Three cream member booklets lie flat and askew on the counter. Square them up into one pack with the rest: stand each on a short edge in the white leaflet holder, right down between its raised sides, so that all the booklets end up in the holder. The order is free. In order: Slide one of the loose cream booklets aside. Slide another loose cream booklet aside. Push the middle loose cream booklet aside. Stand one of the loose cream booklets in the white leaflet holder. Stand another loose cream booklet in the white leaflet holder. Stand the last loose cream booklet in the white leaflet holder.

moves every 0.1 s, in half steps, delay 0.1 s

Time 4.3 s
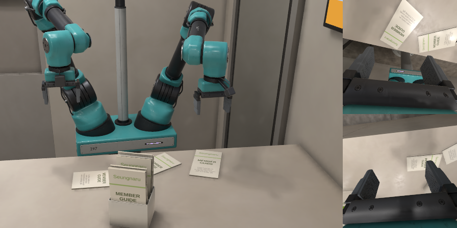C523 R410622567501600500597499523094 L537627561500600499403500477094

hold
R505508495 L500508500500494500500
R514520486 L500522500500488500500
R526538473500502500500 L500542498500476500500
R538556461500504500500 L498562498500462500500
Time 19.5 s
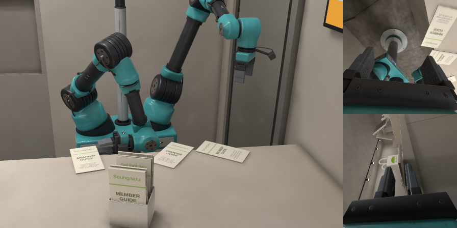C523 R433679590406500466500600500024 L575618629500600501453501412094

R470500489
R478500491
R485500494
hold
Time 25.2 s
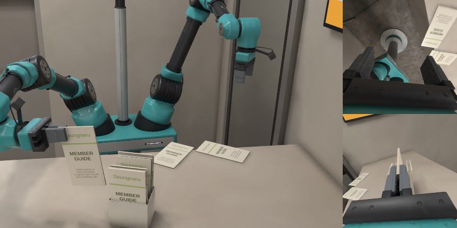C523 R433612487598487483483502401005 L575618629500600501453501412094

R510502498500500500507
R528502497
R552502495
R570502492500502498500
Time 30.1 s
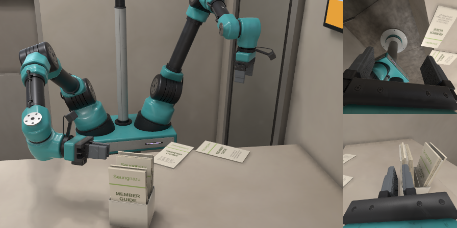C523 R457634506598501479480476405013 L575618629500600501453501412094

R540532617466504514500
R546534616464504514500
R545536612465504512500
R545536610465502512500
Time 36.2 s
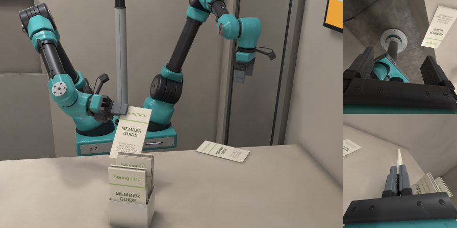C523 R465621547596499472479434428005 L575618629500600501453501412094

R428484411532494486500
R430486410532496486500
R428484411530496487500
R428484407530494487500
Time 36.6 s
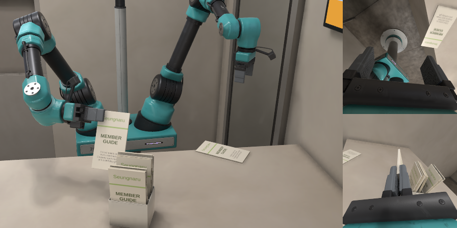C523 R449617528597496477477455413005 L575618629500600501453501412094

R428484409530494487500
R432486408532494486500
R442486408532496484500
R462490409530496487500
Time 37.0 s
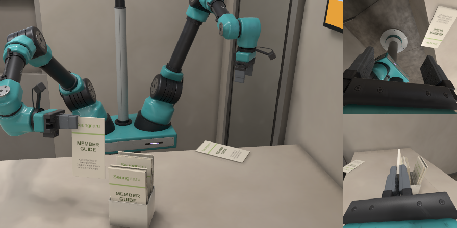C523 R433614508598492481479479404005 L575618629500600501453501412094

R487494413528496487500
R505496424524496488500
R511498445517498491500
R511498470509500494500
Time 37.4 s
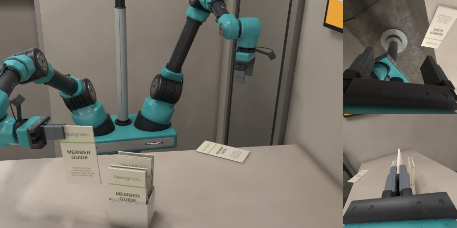C523 R430613491598488483482500402005 L575618629500600501453501412094

R508500488
hold
hold
hold
hold
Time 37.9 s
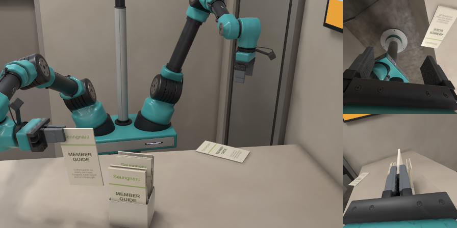C523 R431613488598487482482503402005 L575618629500600501453501412094

R518500497500498498507
R540500495
R564500493
R576498491500502498500
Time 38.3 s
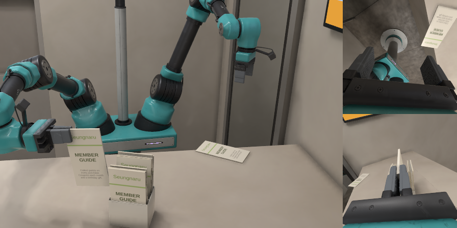C523 R437613487598486483483503401005 L575618629500600501453501412094

R583500490
R583502488500500498500
R573502490
R564504493500500498500
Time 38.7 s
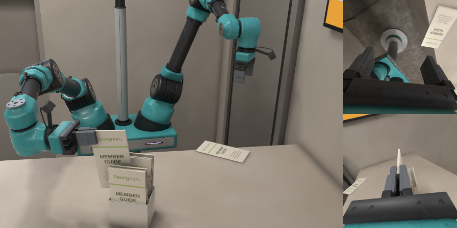C523 R455613485597485483483503401005 L575618629500600501453501412094

R540506499
R523512502
R505514503
R498516502
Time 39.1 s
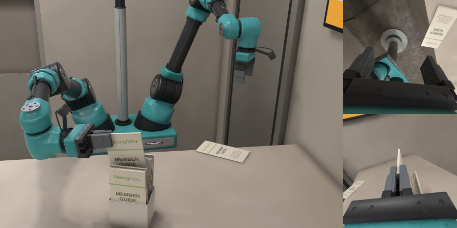C523 R463614485597484483483503401005 L575618629500600501453501412094

R494518501
R494520501
R496522501500500502500
R500526500501500504500
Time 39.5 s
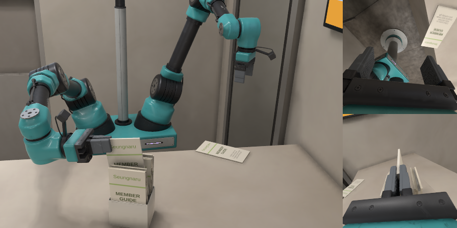C523 R462619485597484483483503401005 L575618629500600501453501412094

R510532498501500508500
R516538499500500512500
R518540499500498512500
R514538500498498511500
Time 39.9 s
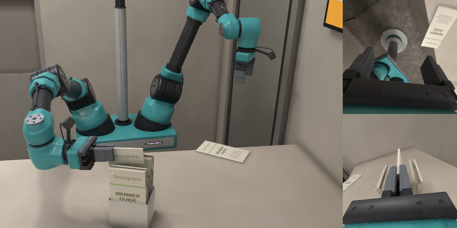C523 R465627485598492483483502401005 L575618629500600501453501412094

R511534504495500509500
R508528509495500507500
R508528509495500505500
R506528509492500503500
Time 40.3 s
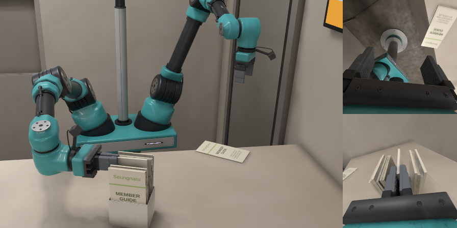C523 R467633486599496483483497401005 L575618629500600501453501412094

R503522508494500503500
R501516504
R502508502498498502500
hold
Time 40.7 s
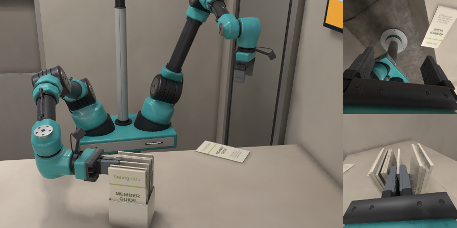C523 R467637487599497483483493402005 L575618629500600501453501412094

R500506500500500500500
hold
hold
R500500500
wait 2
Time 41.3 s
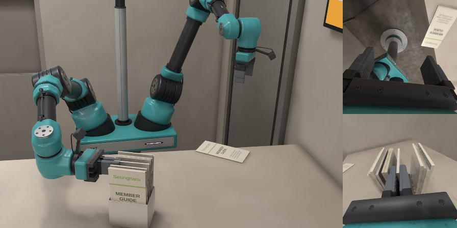C523 R468637487599497484483493402005 L575618629500600501453501412094

hold
R500500500500500500510
R500500500500500500508
hold
R500500500
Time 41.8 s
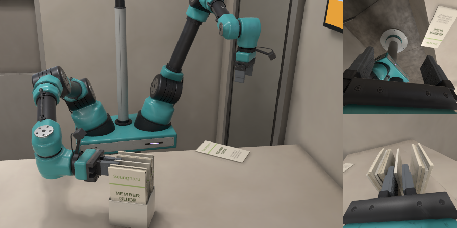C523 R468637487599497484483493402013 L575618629500600501453501412094

L500498500
R490498502 L504484501500506502500
R480498503 L509466503500514502500
R464490506 L517440503500524500500
R451484512500498502500 L521420505498532500500
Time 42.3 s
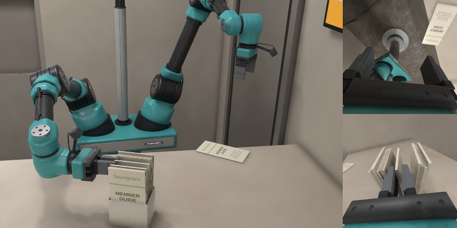C523 R465637488599497484483493402013 L577613629500600501447501415094

R453484534498492511500 L519424505498530500500
R468490560497484519500 L515446504500522500500
R488498587495474531500 L509470503500512500500
R508508608492464540500
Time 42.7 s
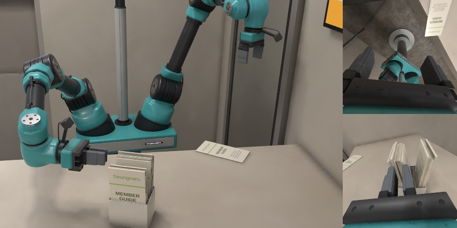C523 R456634497599507491492490401013 L580599630500600500431500427094

R531516612489458544500
R548524605487454545500 L500500500
R561526597485452543500
R564528591485452541500
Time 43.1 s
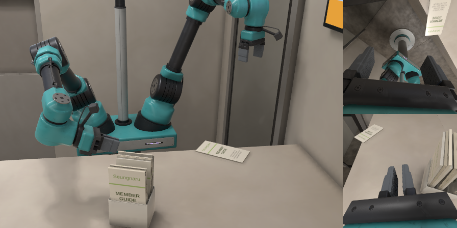C523 R464638520590538519527485405013 L580598630500600500431500428094

R565528586485450541500
R565530584483450541500
R562528581482452539500
R560526579482452539500
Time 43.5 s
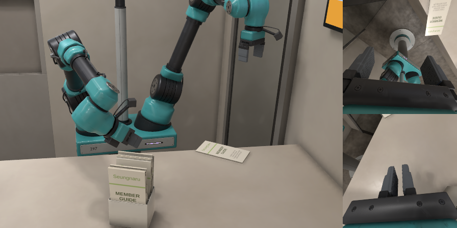C523 R477644539563566540563487423013 L580598630500600500431500428094

R559526575482450539500
R557524574482452539500
R555524572480452540500
R554522568480452540500
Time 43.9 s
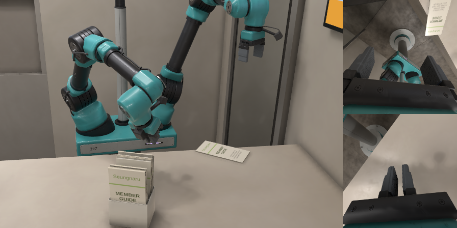C523 R490650556524585546587501451013 L580598630500600500431500428094

R554522566480452538500
R554522566480452538500
R551520562478454538500
R553518562478454538500
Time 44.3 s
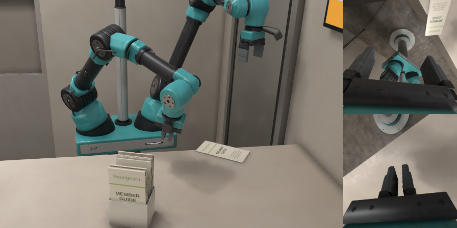C523 R501655570483593534596523483013 L580598630500600500431500428094

R553516560476454539500
R552518558476454539500
R552516558476454539500
R554514556474456537500
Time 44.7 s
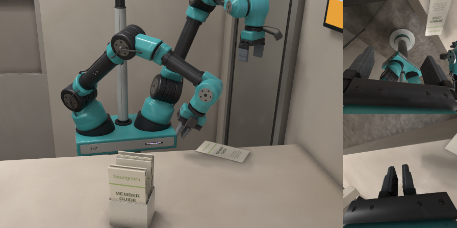C523 R513659583450586505586550509013 L580598630500600500431500428094

R556514557472456537500
R556514555473456535500
R558514557471456535500
R560514557471456533500
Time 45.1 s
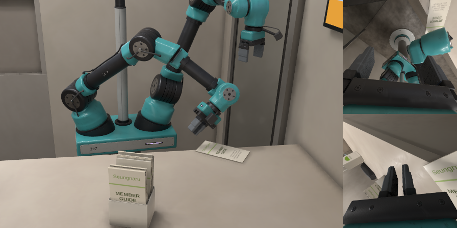C523 R525662596432567469563574521013 L580598630500600500431500428094

R563514558469456534500
R561516559469458534500
R558524555469458534500
R552532546469458534500
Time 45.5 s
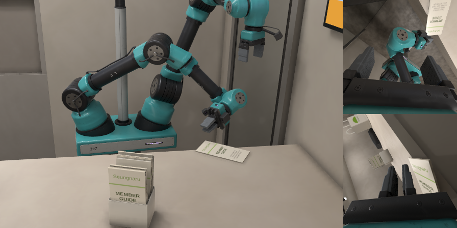C523 R539665609435537434535592518013 L580598630500600500431500428094

R540546534471462535500
R526558522475466535500
R513552508482476527500
R507540503489484520500
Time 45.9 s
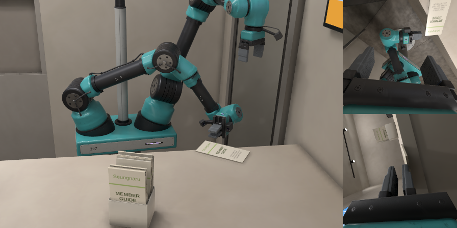C523 R547675615450507414507600504013 L580598630500600500431500428094

R502524498494492511500
hold
hold
hold
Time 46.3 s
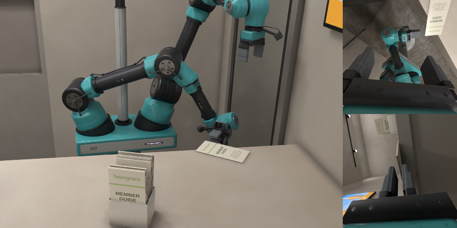C523 R547679615454500411500600500013 L580598630500600500431500428094

R495500495500500500511
R491498485
R485498474
R482498465
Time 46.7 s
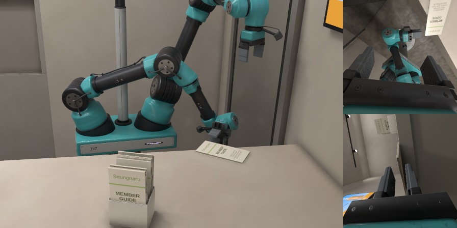C523 R546679613454500411500600500024 L580598630500600500431500428094

R479500461
R480500463500498500500
R485498470
R491498481
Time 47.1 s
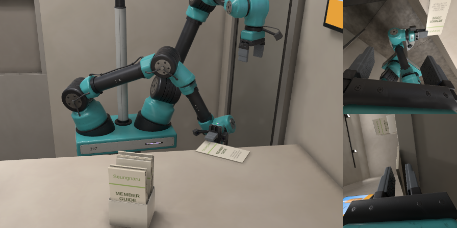C523 R542679605455500411500600500024 L580598630500600500431500428094

R494500491
hold
hold
R500500500500500500476
hold
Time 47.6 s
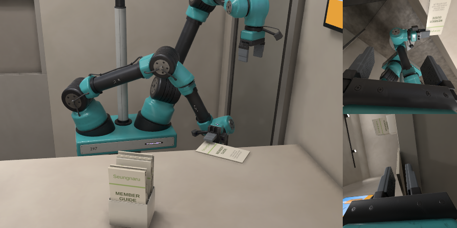C523 R541679603455500411500600500024 L580598630500600500431500428094

hold
hold
hold
hold
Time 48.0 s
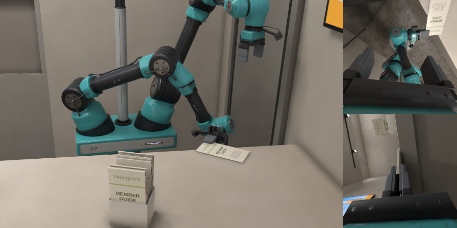C523 R541679603455500411500600500005 L580598630500600500431500428094

R500498500
R500488500
R498476498502502500500
R488458490505510493500
R474444480508518485500
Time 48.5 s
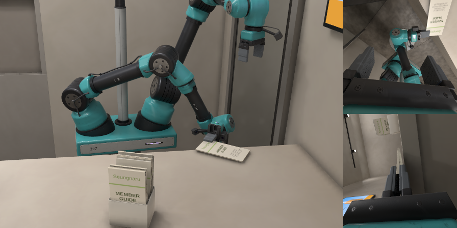C523 R540676603454500411500600501005 L580598630500600500431500428094

R459440470514528475500
R449442462519538468500
R444446457520542464500
R442450459520542462500
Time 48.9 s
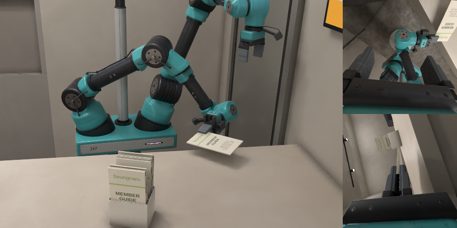C523 R532664596439518423518598509005 L580598630500600500431500428094

R445450461520542460500
R449450460519542458500
R451452462519542458500
R453452463519540458500
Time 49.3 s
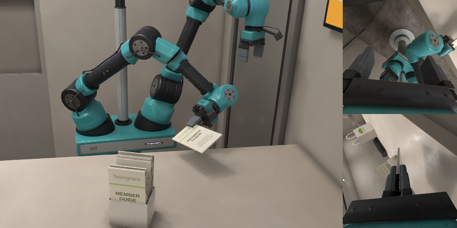C523 R520653587429549450550586512005 L580598630500600500431500428094

R453452463519540456500
R453452463519540456500
R457452463519538456500
R457452463519538456500
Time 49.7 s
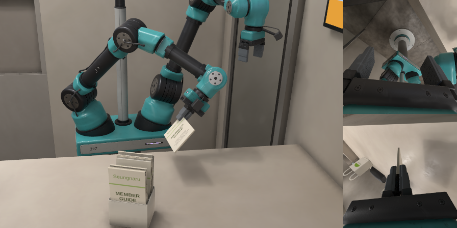C523 R509642579439577480578563504005 L580598630500600500431500428094

R457452461519538454500
R457452459519538456500
R454456457519540456500
R452464453519540456500
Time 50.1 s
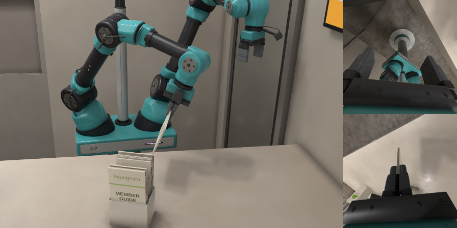C523 R500632571467594507593534486005 L580598630500600500431500428094

R449472450519540458500
R444478445522542460500
R442484443524542461500
R439488441524542460500
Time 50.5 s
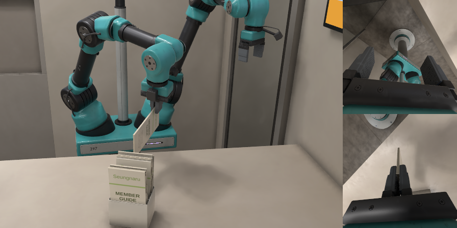C523 R489625560503596526591508460005 L580598630500600500431500428094

R439488439522542460500
R436486436522542460500
R438486435522542462500
R434486432522542460500
